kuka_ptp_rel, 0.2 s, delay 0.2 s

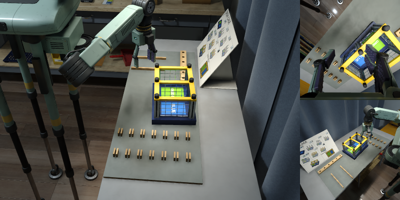R joints 79 113 -51 122 -47 107 -78, 516 -39 1076, 0 1 -100, 71 71 0, 72. Torso joints 613. Base. Camera 636 -1171 1767, -6 78 -62, 100 8 0

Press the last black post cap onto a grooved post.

PTP_REL {A1 0.20, A2 -0.12, A3 0.19, A4 0.35, A5 0.12, A6 -0.04, A7 0.15}
